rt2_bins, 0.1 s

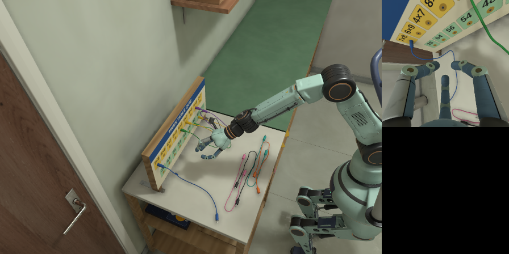R 617 252 175, 66 41 -63, -49 -40 -77, 28, tips 0 -22 147, 19 11 147, -19 11 147. Base. Camera 259 963 1198, 33 -59 -73, -90 -43 -6

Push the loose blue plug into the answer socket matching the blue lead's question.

0 123 135 124 128 129 143 204 128 128 128 128 128 128 128 128 128 128 128 128
